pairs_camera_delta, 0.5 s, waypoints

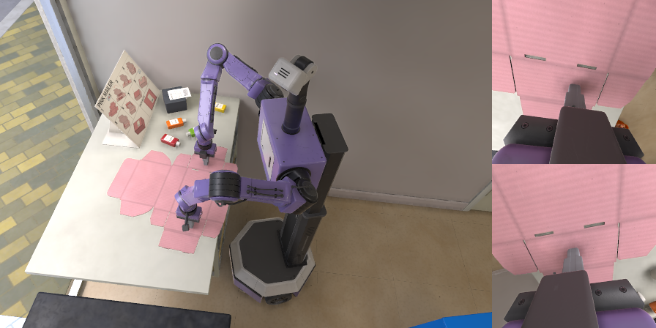R -192 -11 1737, -4 61 79, -98 -19 9, 0. L -233 256 1528, -4 61 79, 98 20 -10, 0. Base. Camera 1394, 5 -61 -79

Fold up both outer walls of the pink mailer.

R: position x=+0 y=+4 z=+5 rotation rx=-0.1 ry=-0.1 rz=+0.1 | L: position x=+0 y=+5 z=+6 rotation rx=+0.0 ry=-0.1 rz=+0.2 | base forward=+0 left=+0 turn_left=+0.0
